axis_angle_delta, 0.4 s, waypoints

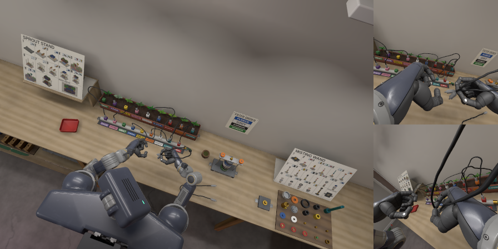R 401 -35 303, -17 94 -31, 98 18 1, 0, tips 19 40 107, 20 55 109, 7 45 62, -10 43 56, -22 42 50. L 397 35 328, 28 -72 -64, -93 -36 0, 11, tips 18 -28 106, 17 -66 108, 6 -43 74, -10 -40 66, -21 -39 60. Base. Camera -74 -163 1471, 53 3 -85, 30 -94 15

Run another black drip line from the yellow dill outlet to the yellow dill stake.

right position: 0.0 -0.1 -4.3; rotation: -0.86 -0.47 -0.17 0.4; thumb: -0.1 1.1 -0.7; index: 0.1 -1.2 -0.7; middle: 0.0 0.0 -0.1; ring: 0.0 0.0 0.0; little: 0.0 0.0 0.0
left position: 0.7 -5.8 0.4; rotation: 0.41 0.26 0.87 1.8; gripper: 1.2; thumb: 0.0 0.0 0.0; index: 0.0 0.0 0.0; middle: 0.0 0.0 0.0; ring: 0.0 0.0 0.0; little: 0.0 0.0 -0.1
base: 0.0 0.0 0.0
